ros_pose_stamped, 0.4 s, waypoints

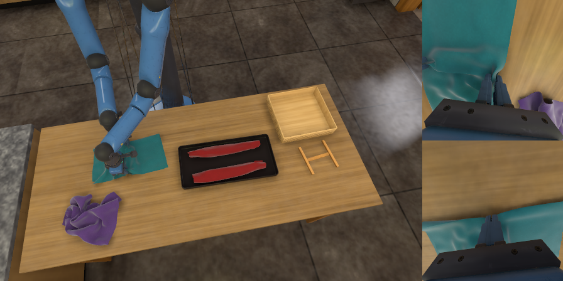R 444 94 28, 0 1 -100, -60 80 1, 2. L 581 166 37, -1 -1 -100, 85 52 -1, 11. Base. Camera 769 710 1121, -40 -18 -90, -37 93 -2
right_pose: {position: {x: 0.4444, y: 0.0937, z: 0.0277}, orientation: {x: -0.316, y: 0.949, z: 0.003, w: 0.000}}
right_gripper: {position: 0.0020}
left_pose: {position: {x: 0.5811, y: 0.1660, z: 0.0371}, orientation: {x: -0.488, y: -0.873, z: 0.006, w: 0.003}}
left_gripper: {position: 0.0111}
base: {forward: 0.0000, left: 0.0000, turn_left: 0.000}

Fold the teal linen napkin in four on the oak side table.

right_pose: {position: {x: 0.4444, y: 0.0937, z: 0.0431}, orientation: {x: -0.316, y: 0.949, z: 0.003, w: 0.000}}
right_gripper: {position: 0.0029}
left_pose: {position: {x: 0.5804, y: 0.1667, z: 0.0609}, orientation: {x: -0.488, y: -0.873, z: 0.002, w: 0.000}}
left_gripper: {position: 0.0079}
base: {forward: 0.0001, left: 0.0000, turn_left: 0.000}
